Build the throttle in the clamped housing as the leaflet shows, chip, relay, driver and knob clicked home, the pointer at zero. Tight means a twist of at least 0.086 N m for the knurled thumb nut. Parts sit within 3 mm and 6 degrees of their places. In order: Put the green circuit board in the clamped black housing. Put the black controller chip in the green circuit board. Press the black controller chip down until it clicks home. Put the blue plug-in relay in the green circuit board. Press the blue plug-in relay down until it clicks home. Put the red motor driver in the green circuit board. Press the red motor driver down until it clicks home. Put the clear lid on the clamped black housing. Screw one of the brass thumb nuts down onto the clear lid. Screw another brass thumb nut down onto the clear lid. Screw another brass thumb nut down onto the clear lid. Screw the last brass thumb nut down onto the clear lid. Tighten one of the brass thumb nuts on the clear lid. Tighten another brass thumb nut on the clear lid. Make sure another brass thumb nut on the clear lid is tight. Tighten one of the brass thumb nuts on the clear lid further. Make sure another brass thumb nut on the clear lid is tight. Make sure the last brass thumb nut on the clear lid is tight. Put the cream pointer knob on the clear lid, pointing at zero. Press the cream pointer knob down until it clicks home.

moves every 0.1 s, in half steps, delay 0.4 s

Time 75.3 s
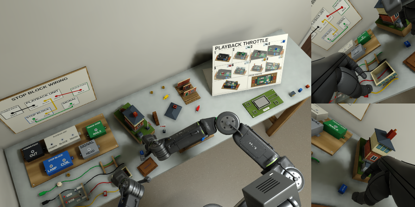C561 R493830371487599495463500593020t512517605i512562605m505537563r492533556l482533550e577761371 L471814326501600497563497422008t513475605i513446606m506463563r491466555l482468550e476755235

R478558497e482584490
R486564498e489584490
R494562498e496576492
R500550500e496558492
R504538499e501544496
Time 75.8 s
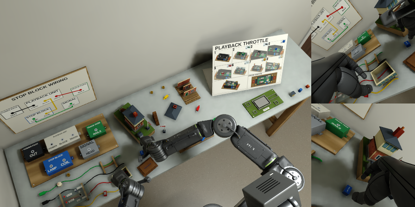C561 R490835371487599495463500593020t512517605i512562605m505537563r492533556l482533550e575767371 L471814326501600497563497422008t513475605i513446606m506463563r491466555l482468550e476755235

R504522499
hold
R502502501
hold
R502498501498500499500
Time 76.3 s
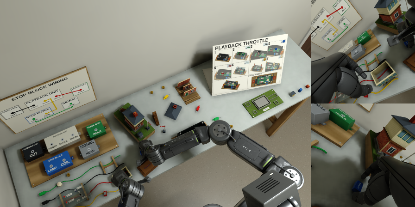C561 R488846371487599495463500593020t512517605i512562605m505537563r492533556l482533550e574781369 L471814326501600497563497422008t513475605i513446606m506463563r491466555l482468550e476755235

hold
R504498499
hold
hold
Rt500506500i500496500
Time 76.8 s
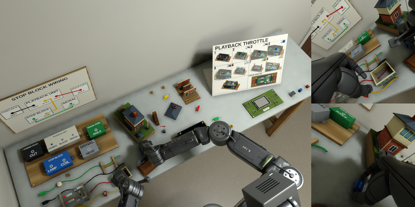C561 R488847371487599495463500593020t512517605i512562605m505537563r492533556l482533550e574783369 L471814326501600497563497423008t513475605i513446606m506463563r491466555l482468550e476756235

hold
Rt500506500i500496500
Rt500505500i500496500
Rt500504500i500496500
Rt500505500i500496500
Rt500505500i500496500
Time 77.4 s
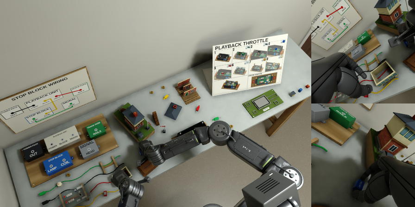C561 R488847371487599494463500593015t512521605i513559605m505537563r492533556l482533550e574783369 L471814326501600497563497422008t513475605i513446606m506463563r491466555l482468550e476756235

Rt500502499i500499500
Rt501506498i501494498m500500499r500500499l500500499
Rt501510497i502490497m500500497r500500497l501500498
Rt501511496i502488496
Rt501512496m500500497r500500497l501500498
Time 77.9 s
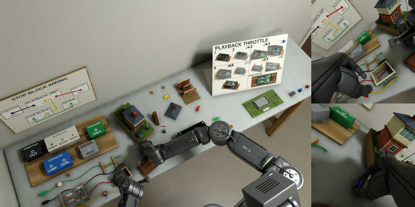C561 R488847371487599494463500593007t513526605i512555606m505537563r492533556l482533550e574783369 L471814326501600497563497422008t513475605i513446606m506463563r491466555l482468550e476756235

Rm500500497l500500498
Ri501489497r500500498l500500498
Rm500500497r500500498l500500498
hold
Rm500500497r500500498l500501498
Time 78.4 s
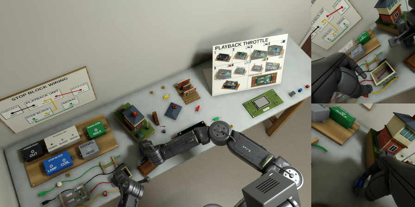C561 R488848371487599494463500593005t513527604i513554605m505537559r492533552l483533548e574783369 L471814326501600497563497422008t513475605i513446606m506463563r491466555l482468550e476756235

hold
hold
R504496499t501511497m500501498r500501499l500501498
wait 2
Rr500501499
hold
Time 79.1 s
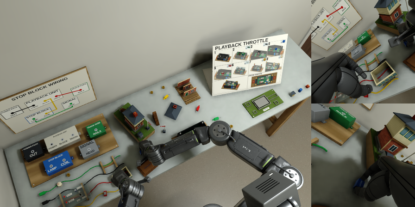C561 R488847371487599494463500593005t513528604i513554605m506537554r492533549l482534544e574783369 L471814326501600497563497422008t513475605i513446606m506463563r491466555l482468550e476756235

hold
R506480500e505500504
R512458502r499501499
R533442509
R558436517e542438545
R587436529e565420559 Le500500500
R615440535e586410564
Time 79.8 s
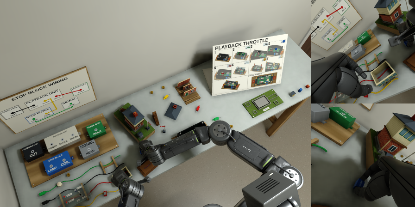C561 R489847371487599494463500593006t513527604i513554605m506538552r492535548l482535543e575782370 L471814326501600497563497422008t513475605i513446606m506463563r491466555l482468550e476756235

R632446541500496500500e610424568
R636450540500486500500
R623456536499466497500
R606464530499446497500
R588470527499432497500e634476533
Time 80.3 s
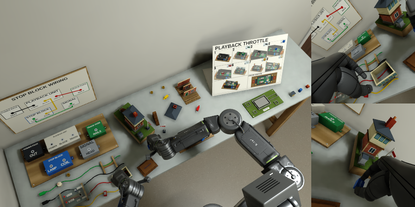C561 R501834375487599495463500593006t513527604i513554605m506538552r491536547l482535543e586770380 L471814326501600497563497422008t513475605i513446606m506463563r491466555l482468550e476755235

R577474523500426500500
R569476521500424500500
R565478519500424500500
R563482521500426500500
R563486521500426500500
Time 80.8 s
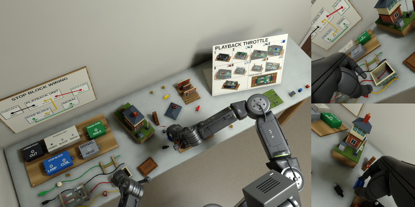C561 R525826382489599492440500580006t513527604i513554605m506538552r491536547l482535543e614761391 L471814326501600497563497422008t513475605i513446606m506463563r491466555l482468550e476756235

R563492521497426501500
R561496520499424502500
R563502521499424502500
R565508521500424500500
R569514521500426500500
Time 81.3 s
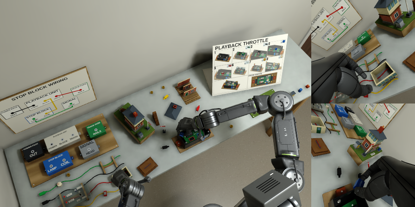C561 R539822386495599487407500537006t513528604i513554605m506538552r491536547l482535543e636760393 L471814326501600497563497422008t513475605i513446606m506463563r491466555l482468550e476756235

R570520519500428500500e517530499
R564520517499438502500e515526499
R553518513499452502500e506520500
R533512509500470500500
R518506504
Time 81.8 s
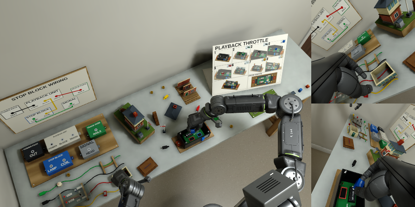C561 R551823391502599486401500489006t513528604i513554605m506538552r491536547l482535543e647767392 L471814326501600497563497422008t513475605i513446606m506463563r491466555l482468550e476756235

hold
hold
hold
hold
hold
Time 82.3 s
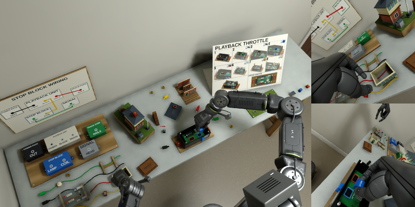C561 R562826394506599488411500454006t513528604i513554605m506538552r491536547l482535543e649771392 L471814326501600497563497422008t513475605i513446606m506463563r491466555l482468550e476755235

R501500498
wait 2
R501504498
R501512496
R501524496
R503534499
R503542499
R503542499
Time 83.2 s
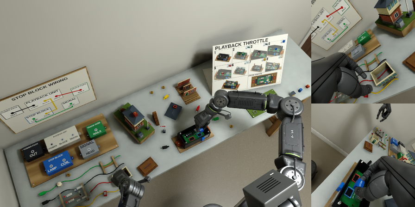C561 R562827394507599488412500453006t513528604i513554605m506538552r491536547l482535543e649771392 L471814326501600497563497422008t513475605i513446606m506463563r491466555l482468550e476755235

R501530498
Rt500511497
hold
hold
hold
